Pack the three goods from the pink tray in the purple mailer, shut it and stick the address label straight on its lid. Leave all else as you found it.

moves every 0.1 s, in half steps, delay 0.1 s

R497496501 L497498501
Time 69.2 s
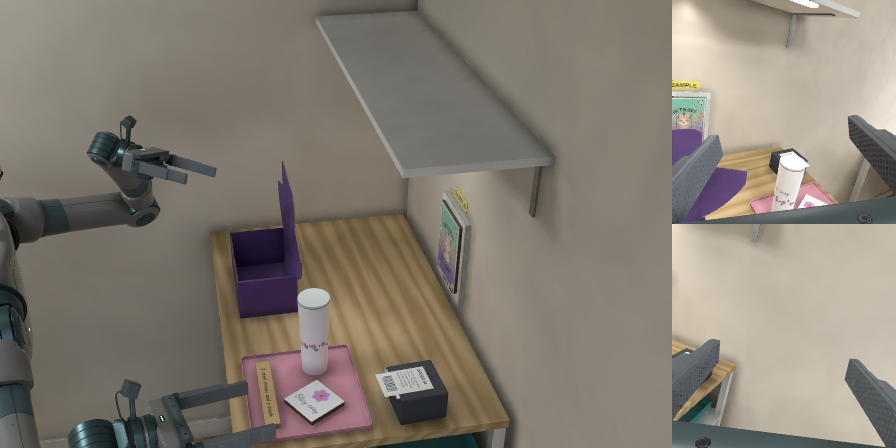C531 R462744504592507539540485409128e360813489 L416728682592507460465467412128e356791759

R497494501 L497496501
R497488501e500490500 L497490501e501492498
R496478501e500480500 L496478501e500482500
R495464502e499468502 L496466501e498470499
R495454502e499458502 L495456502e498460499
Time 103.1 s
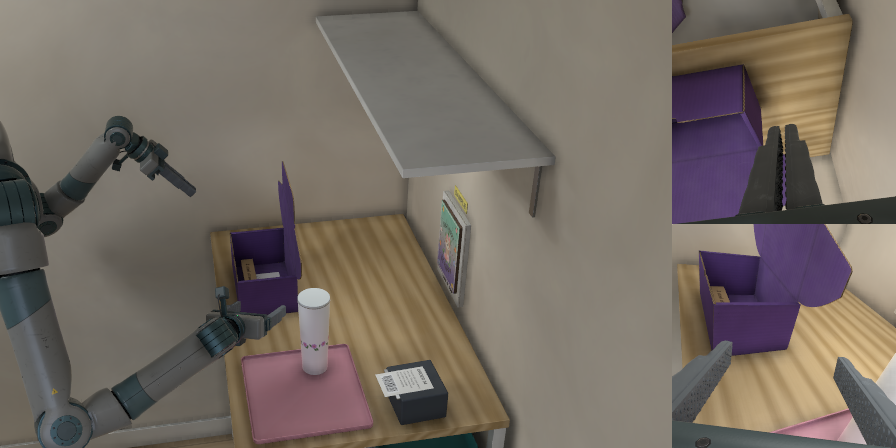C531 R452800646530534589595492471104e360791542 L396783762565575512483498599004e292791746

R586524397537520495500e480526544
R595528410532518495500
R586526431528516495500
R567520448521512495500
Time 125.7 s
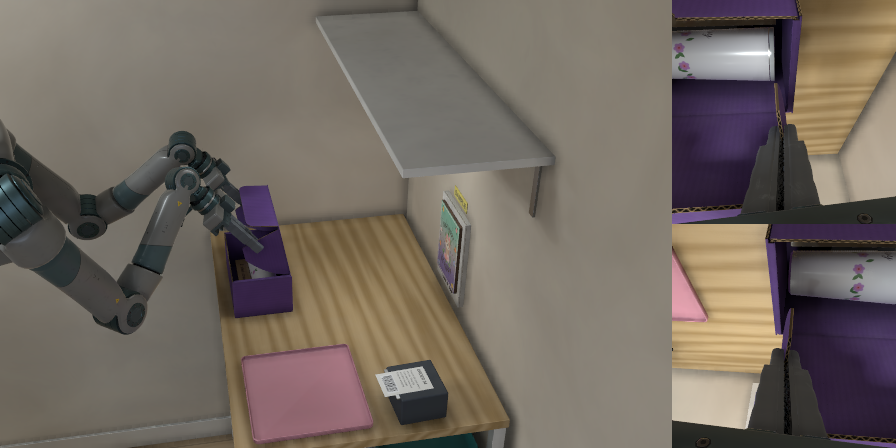C531 R448788696566575505496498600002e369790635 L438788748561577518469502595002e327785732

R489510496502498488500e498518467 L493514492504502484500
R478526495505498471500e477538433 L482528490507502467500
R470542493509498455500e455554403 L472544489511502451500
R465550492510498448500e443552396 L467554489511502447500
R472556494510498444500e446546395 L474560490512502445500
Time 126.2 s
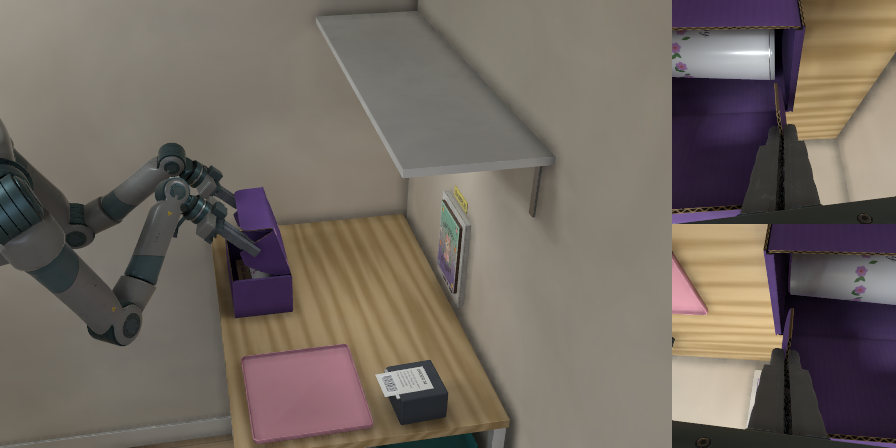C531 R445791695576565506495496600002e366795627 L435791748572566520469505595002e315792729

R478560495510498444500e454536404 L478562490512502445500
R484558496509498450500e468524421 L486560492512502449500
R488552498507498458500 L489552492510500457500
R492534498505498473500 L495536493507500474500
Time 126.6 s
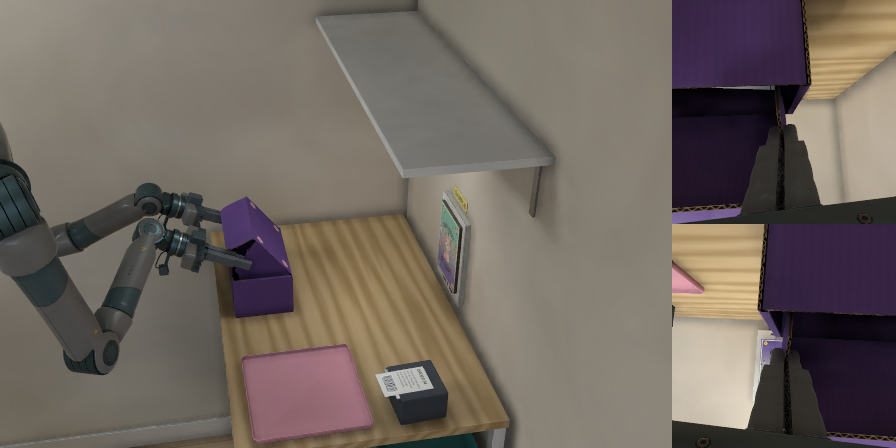C531 R441800694593535509493492599002e357802610 L431800747590537523472509596003e291802720

R496518500502498488500 L497520494504500489500
hold
hold
hold
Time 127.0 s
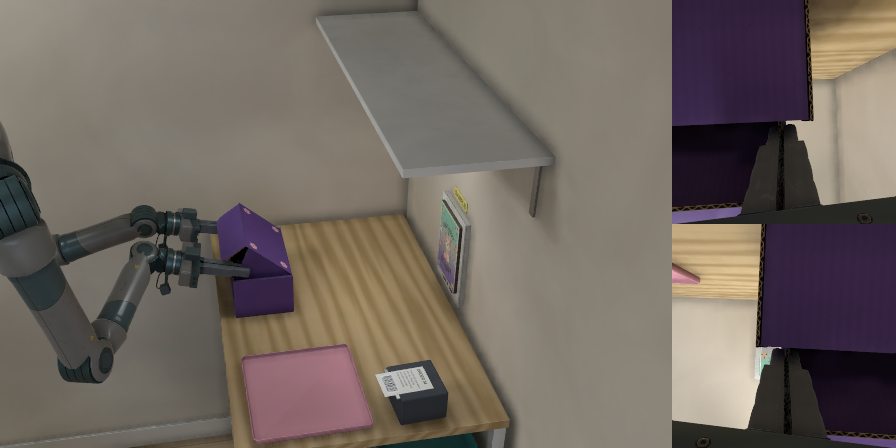C531 R440804694597522510491490599002e355803606 L430804747594525524473510596002e285803715

R498498499500500500500
hold
hold
hold
R498498499500500500500
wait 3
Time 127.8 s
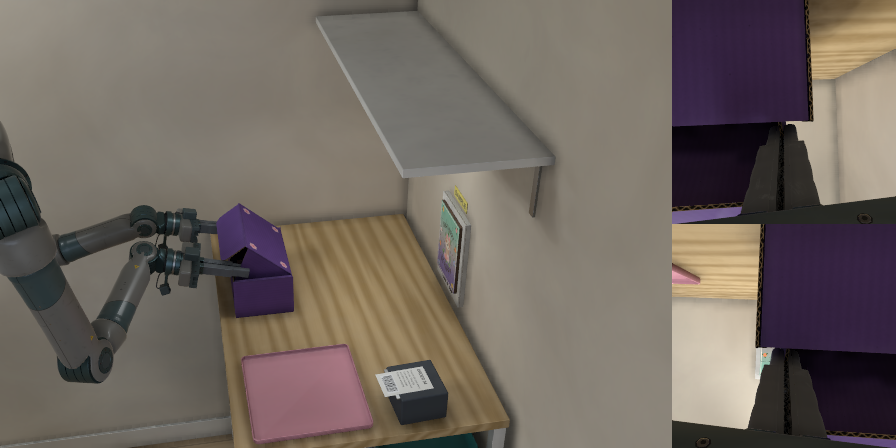C531 R440804694597522510492490599002e355803606 L430804747594525524473510596002e285803715

R499498497500500500516 L503502495501500503516
hold
hold
hold
hold
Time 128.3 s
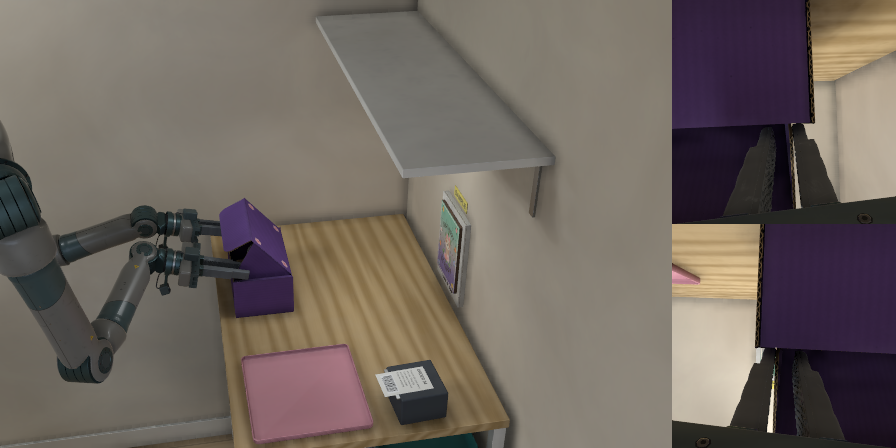C531 R440804694597522510492490599018e355803606 L430805746594525524473510596018e285803715

R481492497498498504500 L481490492502502501500
R454484493495496504500 L457480483
R440476485486488504500 L442468468508508507500
R444476476474478502488 L448456449516518513540
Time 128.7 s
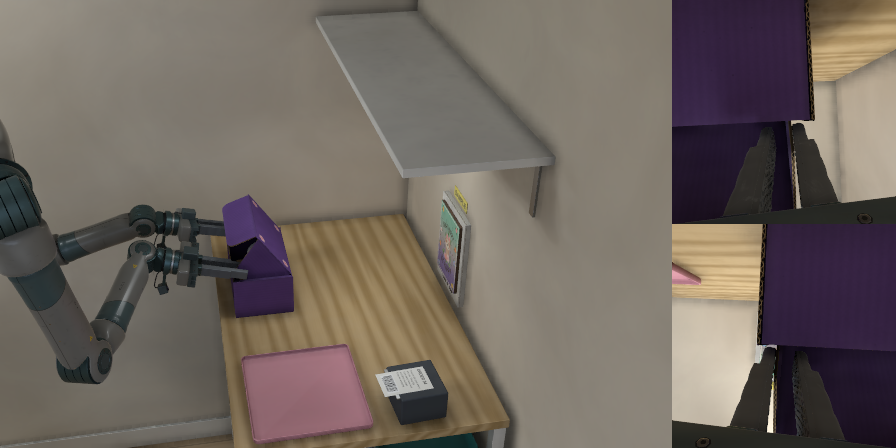C531 R437803694597523511491491599018e354803605 L428804746594526524473509596018e283803715

R469478469461468501500e528502429 L467446432527530522500
R490486465451460503500e554496418 L488442418536538531500
R503490465446458502500e573488417 L499440410542544536500
R506492464446456502500 L502440405544548540500
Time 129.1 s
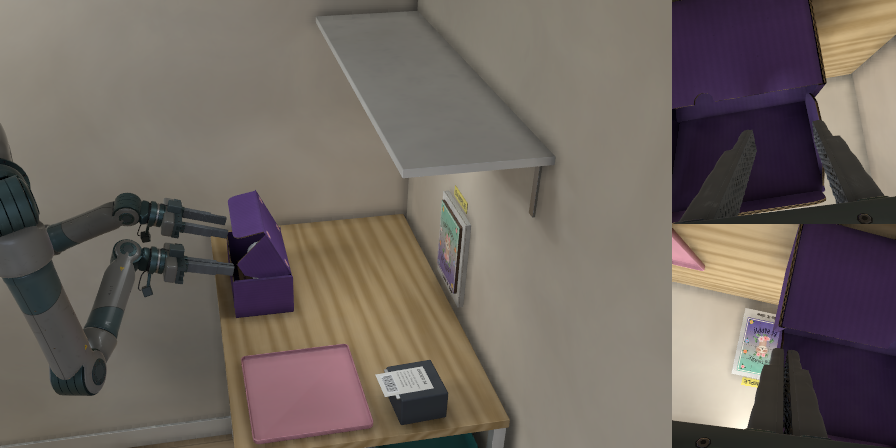C531 R430800690594528521475510596003e355804595 L421796736593533515486495599058e278801725

R504492463446456502500 L498440403544550540500
R501490464446456502500 L496440407544550540500
R502492467446456502500 L500442416544550540500
R505496473446456502500e602456451 L509442430546550541500
